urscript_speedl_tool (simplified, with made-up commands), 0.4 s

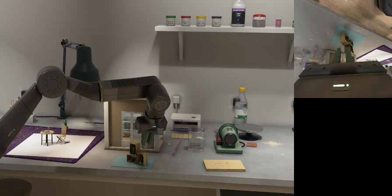R 1 519 1609, -19 86 47, -93 0 -37, 14. Base. Camera 624, 0 21 98, 100 -1 0

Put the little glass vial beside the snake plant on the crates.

speedl(in_tool([0.001, 0.006, 0.038, -0.01, 0.00, 0.00]), a=5)
rq_move(227)
set_base([0.000, 0.000, 0.000])
